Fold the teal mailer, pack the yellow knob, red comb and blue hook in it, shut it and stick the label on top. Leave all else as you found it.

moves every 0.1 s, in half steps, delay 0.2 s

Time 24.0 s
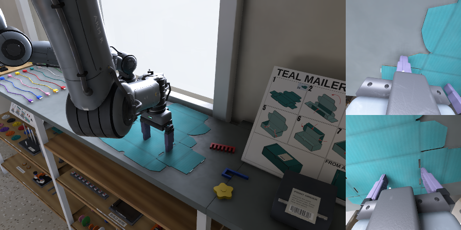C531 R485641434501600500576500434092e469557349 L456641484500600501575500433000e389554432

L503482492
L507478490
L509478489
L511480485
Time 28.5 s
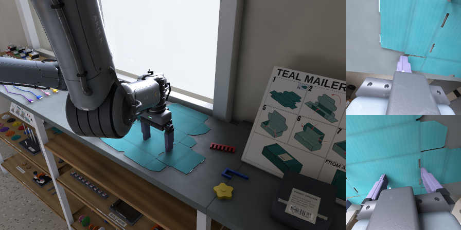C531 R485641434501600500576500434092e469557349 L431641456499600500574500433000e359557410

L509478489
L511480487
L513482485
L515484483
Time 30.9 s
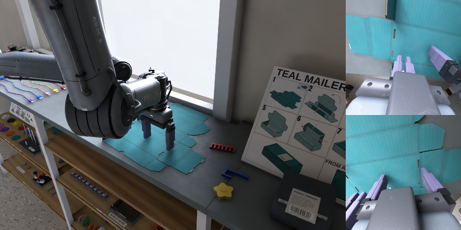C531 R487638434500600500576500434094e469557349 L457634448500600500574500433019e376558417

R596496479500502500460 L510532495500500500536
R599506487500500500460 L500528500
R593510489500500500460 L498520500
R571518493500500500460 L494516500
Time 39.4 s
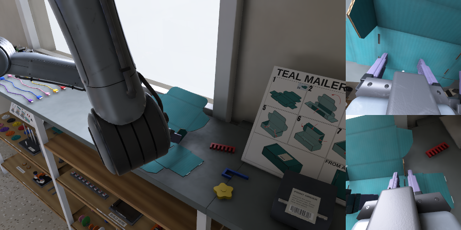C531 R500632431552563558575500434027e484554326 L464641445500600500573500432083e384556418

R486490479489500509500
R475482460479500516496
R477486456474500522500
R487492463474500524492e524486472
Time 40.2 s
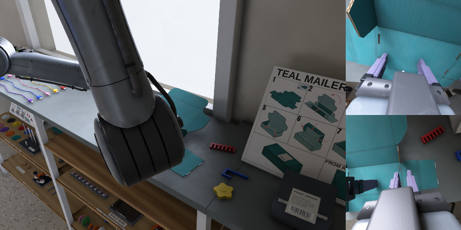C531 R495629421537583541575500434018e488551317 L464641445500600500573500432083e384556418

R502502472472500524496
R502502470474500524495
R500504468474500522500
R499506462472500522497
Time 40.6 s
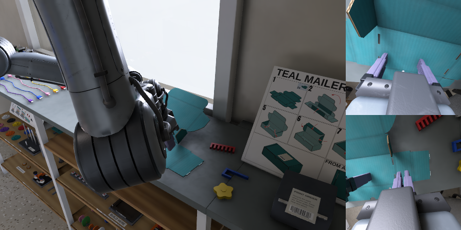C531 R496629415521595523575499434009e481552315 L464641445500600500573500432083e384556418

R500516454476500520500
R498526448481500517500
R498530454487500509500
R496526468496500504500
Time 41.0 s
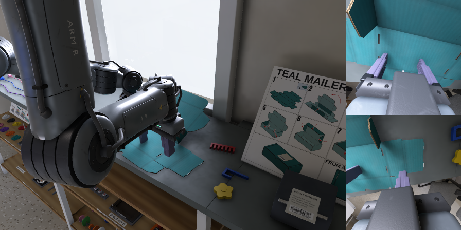C531 R496630408507600507575499434000e464556321 L464641445500600500573500432083e384556418

R498516480
hold
hold
hold
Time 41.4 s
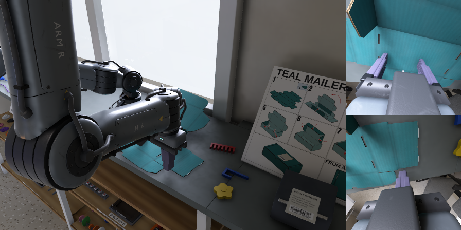C531 R495636399500600499575500434000e460555320 L464641445500600500573500432083e384556418

hold
hold
R500500502
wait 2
R500500500
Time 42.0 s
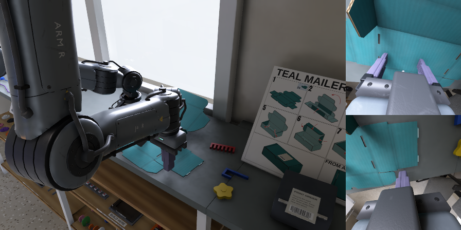C531 R495636399500600500575499434000e461555320 L464641445500600500573500432083e384556418

hold
R498502500
R484510495500506500500
R475520492500510500500
R478524494
R488522501500502500500
R491514507
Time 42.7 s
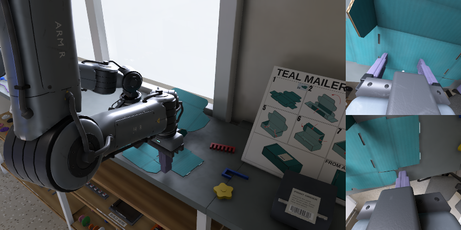C531 R492639398500600500572500431000e461555319 L464641445500600500573500432083e384556418

R489504511
R489496511
R494490506
R494482504
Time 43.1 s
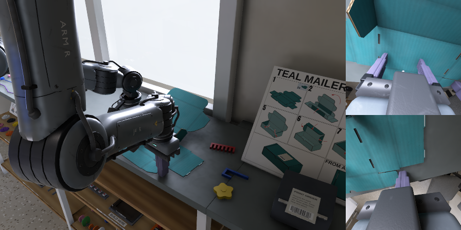C531 R490641399501600499571499430000e462555320 L464641445500600500573500432083e384556418

R492478505
R489478507502500502500
R487478511
R485480513
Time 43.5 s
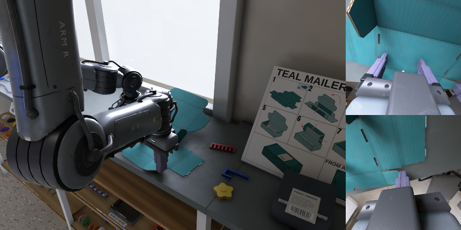C531 R489638400501600499571499430000e461555319 L464641445500600500573500432083e384556418

R483482515
R483484517
R481488519
R476494520
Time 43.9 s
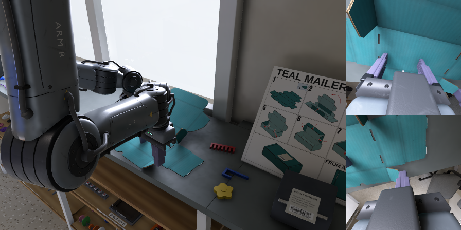C531 R488633401500600499571499430000e460555320 L464641445500600500573500432083e384556418

R472500524
R472502524
R472506528
R472512528
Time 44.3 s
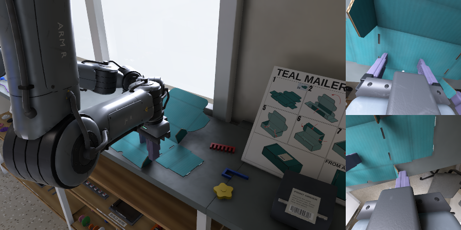C531 R483632406500600500571500430000e460556321 L464641445500600500573500432083e384556418

R474518526
R476526520
R483530515
R489526507
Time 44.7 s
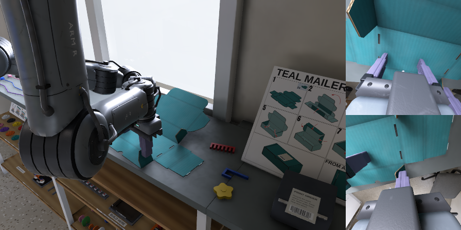C531 R478633411500600500571500430000e463557325 L464641445500600500573500432083e384556418

R494514504502500498512
R496486500511500491500
R496456498519500481524
R492442495524500476500
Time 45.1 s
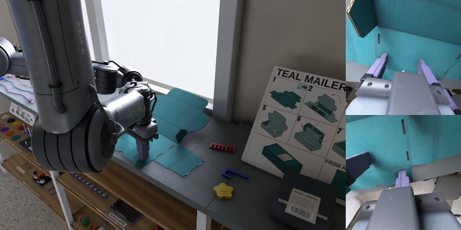C531 R475639414501600501571500430000e465557328 L464641445500600500573500432083e384556418

R490442497526500476523
R495462488524500478500
R496482478522500480500
R496494472521500482500e585470539
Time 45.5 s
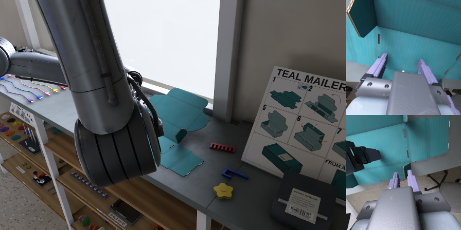C531 R474628414517597517571500430026e485552319 L464641445500600500573500432083e384556418

R496500468521500482500e551482548
R497504466522500480500e524496554
R500506470524500476500e489512541
R496514474524500476500e453528514
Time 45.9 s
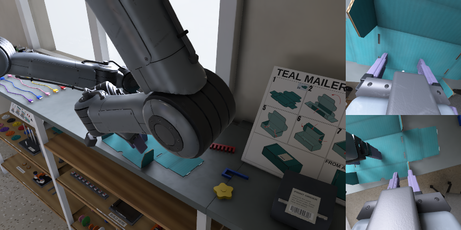C531 R473625408531589533571501430026e505545327 L464641445500600500573500432083e384556418

R490522479524500474500e430534493
R493528489522500478500e429530485
R504534504515502485500e447520486
R517538517509502493497e468512494
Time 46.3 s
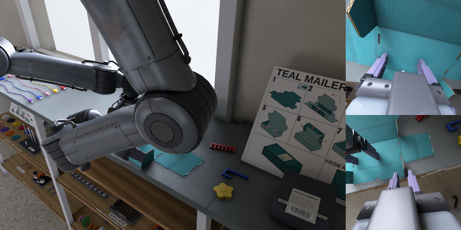C531 R473628403546575548572500430026e498550331 L464641445500600500573500432083e384556418

R518532521
R515522515500500500497
R508512507
hold
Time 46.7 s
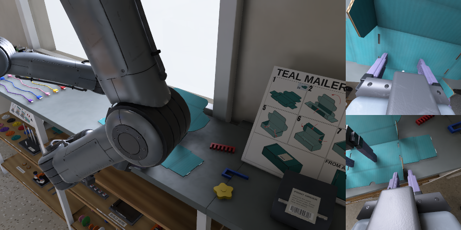C531 R475634405552567553571500430026e490553329 L464641445500600500573500432083e384556418

hold
R500500500500500500492
hold
R500500500500500500494
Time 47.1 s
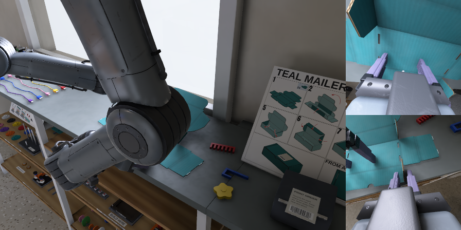C531 R477637406552567553571500430023e490553330 L464641445500600500573500432083e384556418

hold
R498500500500500500497
hold
R502502496498500500497
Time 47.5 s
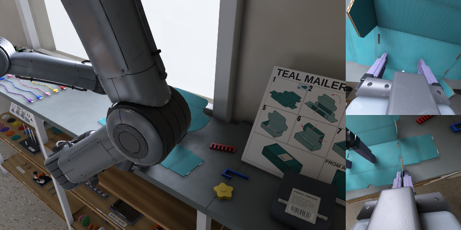C531 R477637407552567553571500430008e490553330 L464641445500600500573500432083e384556418

hold
hold
hold
R504498498487500509500
R506494500476500520500
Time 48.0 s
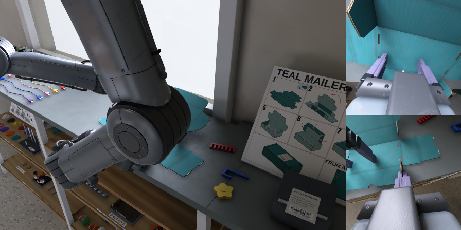C531 R476636407552567553571500430002e490553330 L464641445500600500573500432083e384556418

R506492500474500526500
R506490502474500524500
R506490504474500524500
R508488507474500524500
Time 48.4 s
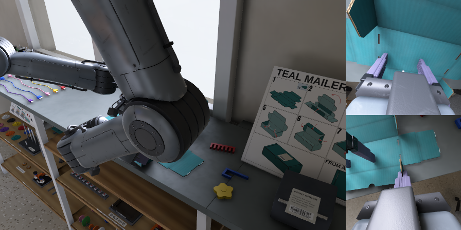C531 R477635408542579544572501430002e498549327 L464641446500600500573500432083e384556418

R507488509474500524500
R507488509476500522500
R507488511476502522500e429524479
R509488511476502524500e402534501
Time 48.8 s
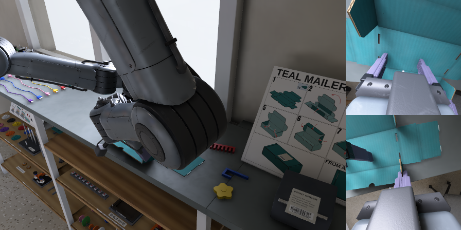C531 R478633409526593526572500430002e499547320 L465641446500600500574500433083e384556418

R511490511476502524500e380538525
R511490511476502522500e376534553
R513492509474502522500
R513494509474502522500
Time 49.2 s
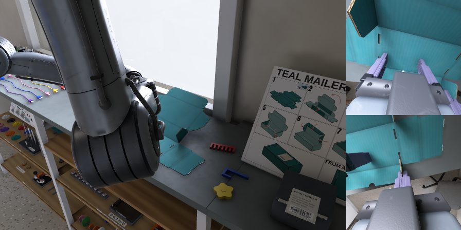C531 R480632410508599508572500431002e478554320 L465641446500600500575500433083e384556418

R513496509474502522500
R513498509476502522500
R515502513483502515500
R521506520489500507500
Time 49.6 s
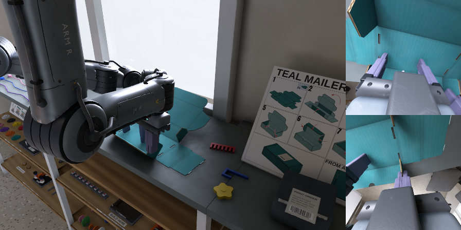C531 R482631412492599492572500430002e457558339 L465641446500600500575500434083e384556418

R526512524496500502500
R528516526500502500523
R519514515500502498500
hold
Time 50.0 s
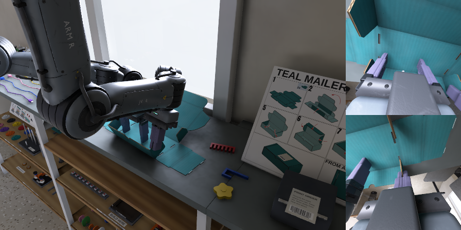C531 R485631415479595479572500431003e457557353 L465641446500600500575500434083e384556418

hold
hold
hold
R500498502502498498518
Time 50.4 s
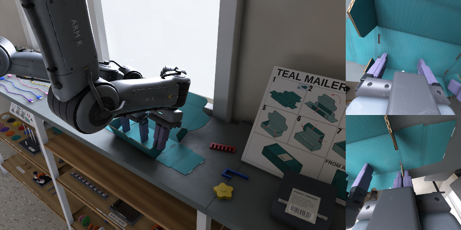C531 R487632417478595478571500430015e460557355 L465641446500600500575500434083e384556418

R504474502506490498500
R508448503512480497516
R506450502514472495500
R504468500512468497510
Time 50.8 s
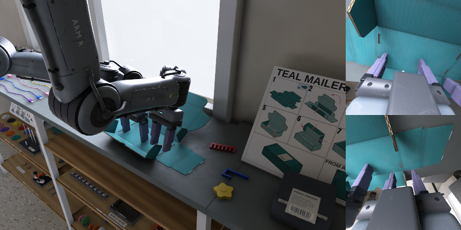C531 R488630418480596480574501432044e460557354 L465641446500600500575500434083e384556418

R504482498510466497500
R504490498510466497509
R504494498510466499500
R502494498508466499507
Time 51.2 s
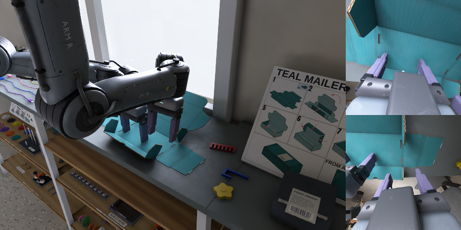C531 R490622418487598486587504452066e456557351 L465641446500600500575500434083e384556418

R500496498508466497500
R500498498508466497506
R500498496508466497500
R500498498508466497503
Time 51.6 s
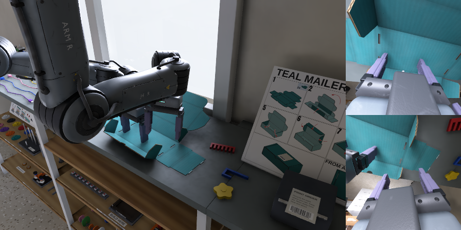C531 R491621418492599490596505473082e456557349 L465641446500600500575500434083e384556418

R498500500506464496500
R500500500506466496500e519502493
R498500500506466496500
R498502500506466494503
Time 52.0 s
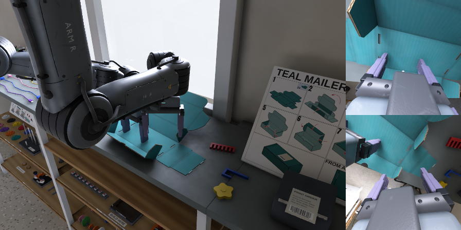C531 R491620418498600495600502503091e459558345 L465641446500600500575500434083e384556418

R498504502504466494500
R498504502504466494500
R496504502504464496500
R496504500504464496500
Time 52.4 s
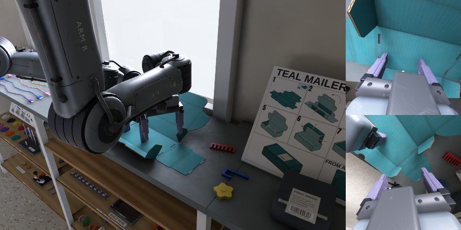C531 R491620418503600499596497529094e466558342 L465641446500600500575500434083e384556418

R496504502504466494500
R496504500504466494500
R494504500504466494500
R494504502506468494500
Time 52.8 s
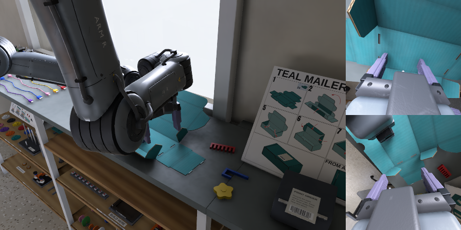C531 R490621419507600504584492554094e476557338 L465641446500600500575500434083e384556418

R496504500504478498500
hold
hold
hold
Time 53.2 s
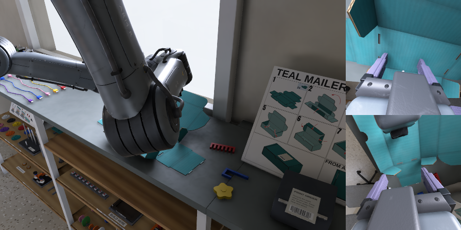C531 R490622419509599509570487571094e488554334 L465641446500600500575500434083e384556418

hold
hold
R498502498
hold
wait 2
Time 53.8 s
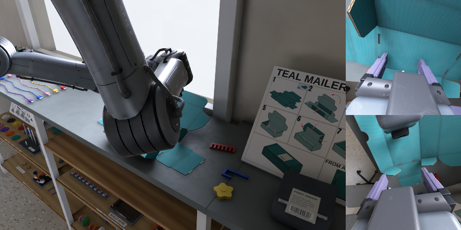C531 R490622419509599509569487571094e488554334 L465641446500600500575500434083e384556418

R502516506500498500500
R509528513500494500500
R517522517
R519510519
R516510521
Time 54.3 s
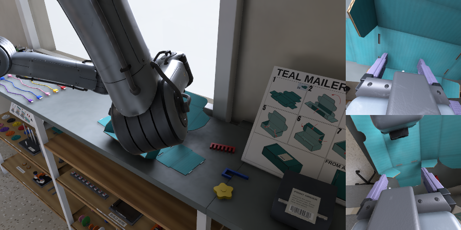C531 R491625421509599509568487572094e491553335 L465641446500600500575500434083e384556418

R518514521
R518516521
R517518519
R509520509496500504500
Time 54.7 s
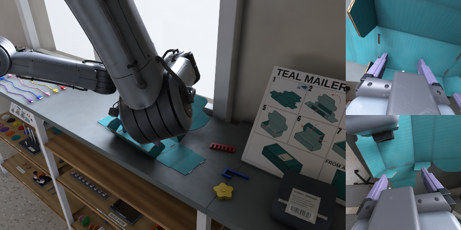C531 R495626425507599508567489573094e493552340 L465641446500600500575500434083e384556418

R500520498489500507492
R493516489496500502500
R485514483504500494500
R480516478507500492500
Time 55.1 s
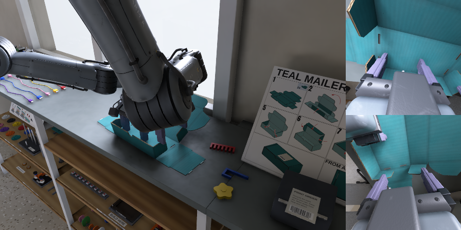C531 R498627429504600504568495573094e492552348 L465641446500600500575500434083e384556418

R478518478504500496492
R475522480504500498500
R475526482504500498492
R471530482
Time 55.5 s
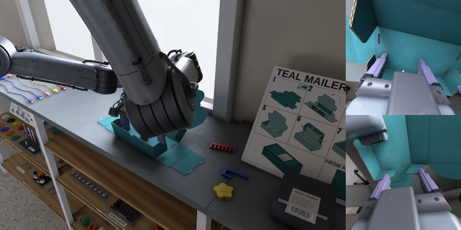C531 R497627427508599508568489573076e494552342 L465641446500600500575500434083e384556418

R473534484498498502492
R471538484494498506500
R475538484491500509492
R475542484485502513500
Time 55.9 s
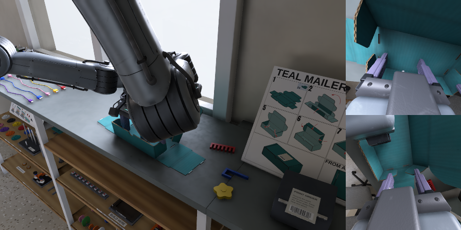C531 R495628426510599510567486573055e495551340 L465641446500600500575500434083e384556418

R481540487483502515492
R496502498502500500500 L494502498500500500500
R500496500508498495511
L496502498
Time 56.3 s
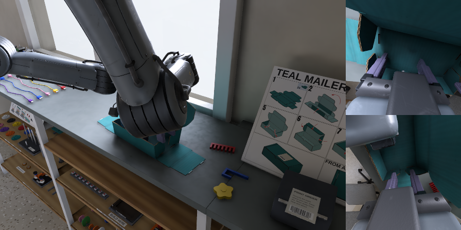C531 R493629426504600503568495573033e490553345 L465641446500600500575500434083e384556418

hold
hold
R496508496
R496506496
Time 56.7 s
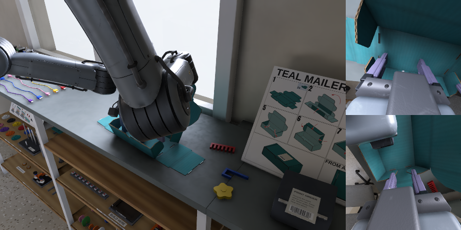C531 R493627427507600507568490573044e492553342 L464641446500600500575500434084e384556418

R496504496
R496502496
hold
hold
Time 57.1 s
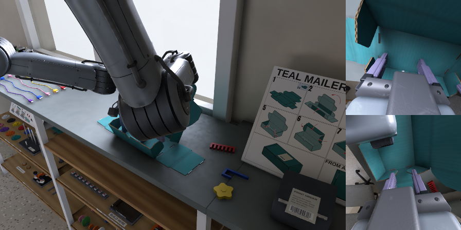C531 R493627426506600507568491573045e492553342 L464641446500600500575500434084e384556418

R496510496498502502500 L496510498500500500460
R494514494496502502487 L492518497500500500460
R495516492 L490520497500500500460
R495518492500500502476
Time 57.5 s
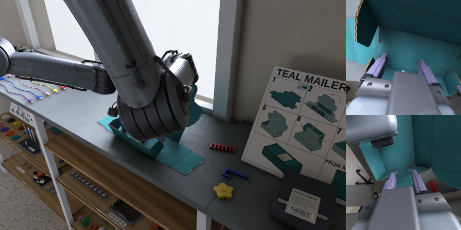C531 R493627426506600507568491573044e491553343 L464641446500600500575500434084e384556418

R493520489500500500500 L492520495500500500460
R493522487498500500467 L492520493500500500461
R493522487
R495518492500500502484
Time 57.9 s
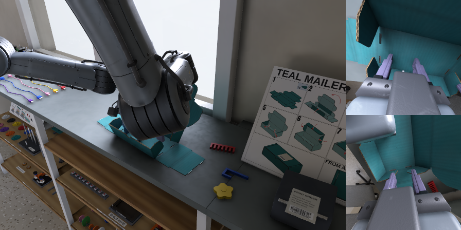C531 R493627426507600507568490573036e492553342 L464641446500600500575500434050e384556417

R494514494
R496512494500500500495
R496508496
R496508496 L492520495500500502507
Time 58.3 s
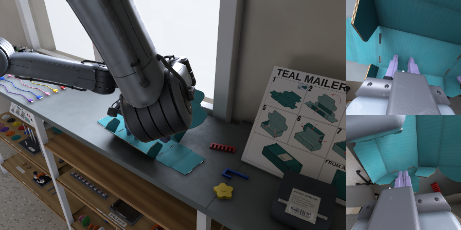C531 R492631425506600507568491573003e493552341 L464641446500600500575500434029e383556417

R496506498
R498504498498500502500
hold
R500498500500500500500
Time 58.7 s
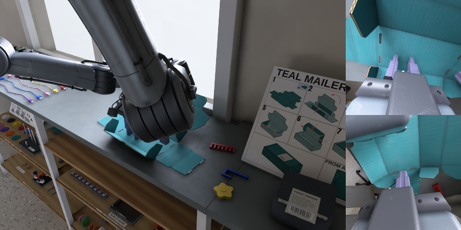C531 R491632425506600507568491573000e494552341 L464641446500600500575500434029e384556418

hold
hold
hold
R500486496500500500515 L500508496500504500540
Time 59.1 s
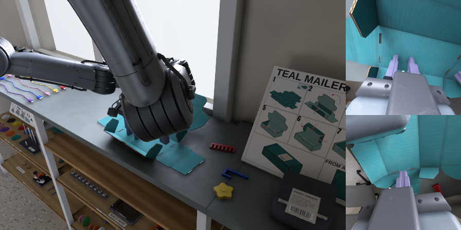C531 R491632425506600506568492573000e493552342 L464641446500600500575500434029e384556418

R503470492500500500538 L504498496500506500540
R503464490 L504496498500504500540
R501464490502498498540 L504496500500502500540
R499470490504498496540 L502500500500500500540
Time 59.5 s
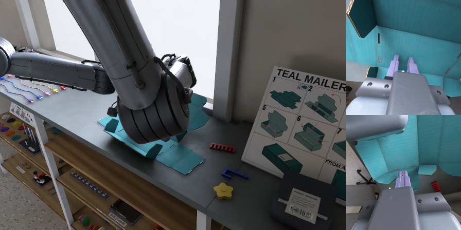C531 R492628424506600506568492573007e492553341 L464640446500600500574500432033e384556418

R497478484504500496540 L500502498500500500530
R497488488502500496540
R498496498502500498536
L500506502
